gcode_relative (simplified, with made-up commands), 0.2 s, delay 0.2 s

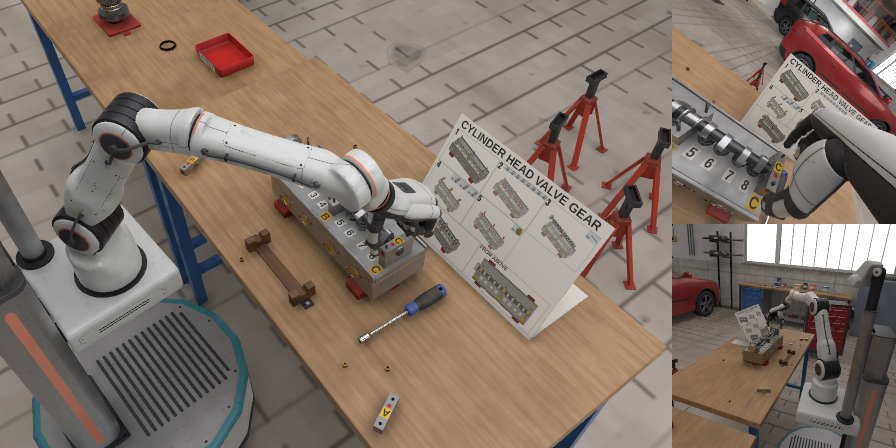R 516 -497 176, 0 -1 -100, 100 -8 0, 63, tips 22 9 177, 21 123 178, 9 63 96, -14 57 84, -31 56 76. Base. Camera -123 -1041 1178, 43 49 -76, 75 -66 0

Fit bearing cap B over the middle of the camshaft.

G91 G1 X0.0 Y0.6 Z11.3 A0.0 B0.0 C0.0 S64.7
M100 (middle) 0.0 -0.1 1.0
M100 (ring) 0.0 0.0 2.9
M100 (little) -0.3 0.9 0.1
